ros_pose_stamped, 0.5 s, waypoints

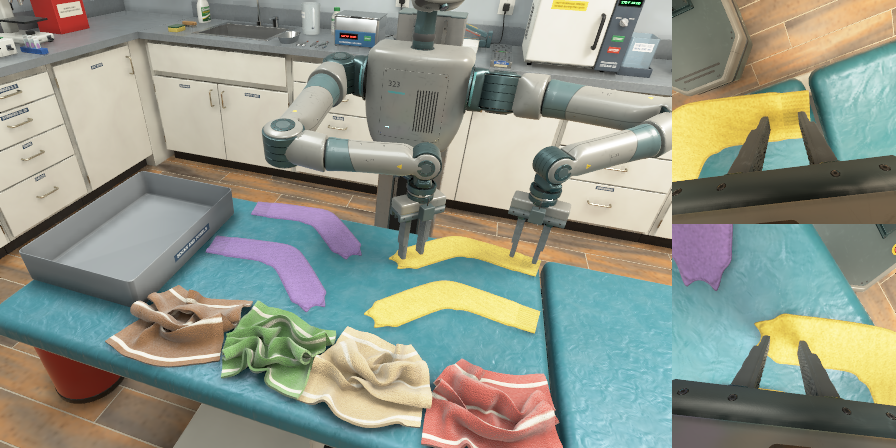R 472 93 30, 0 -1 -100, -68 74 0, 44. L 388 376 31, 0 1 -100, 20 98 1, 44. Base. Camera 1402 169 724, -79 -24 -56, -31 95 3
right_pose: {position: {x: 0.4716, y: 0.0927, z: 0.0304}, orientation: {x: 0.363, y: -0.932, z: 0.003, w: 0.001}}
right_gripper: {position: 0.0437}
left_pose: {position: {x: 0.3876, y: 0.3757, z: 0.0314}, orientation: {x: -0.099, y: -0.995, z: -0.003, w: 0.001}}
left_gripper: {position: 0.0443}
base: {forward: 0.0000, left: 0.0000, turn_left: 0.000}

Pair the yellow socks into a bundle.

right_pose: {position: {x: 0.4702, y: 0.0921, z: 0.0131}, orientation: {x: 0.363, y: -0.932, z: 0.002, w: 0.000}}
left_pose: {position: {x: 0.3865, y: 0.3744, z: 0.0134}, orientation: {x: -0.099, y: -0.995, z: -0.002, w: 0.000}}
base: {forward: -0.0001, left: -0.0002, turn_left: 0.000}
